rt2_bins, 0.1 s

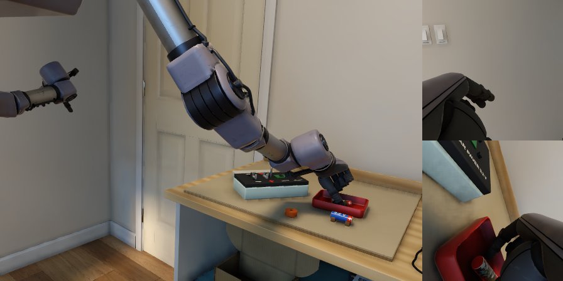R 458 -648 831, 12 -53 -84, 99 6 11, 18, tips 15 24 124, 23 71 125, 5 43 70, -12 42 60, -27 38 56. L 518 407 1005, 61 14 -78, -8 -97 -24, 96, tips 15 12 123, 26 -105 124, 5 -106 125, -16 -106 122, -40 -102 103. Base. Camera -480 -624 1151, 91 36 -20, 37 -93 5

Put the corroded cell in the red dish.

0 127 128 136 128 128 128 194 128 127 128 128 128 128 128 128 129 128 128 128 128 128 128 128 128 128 128 128 128 0 128 128 128 128 128 128 128 128 128 128 128 128 128 128 128 128 128 128
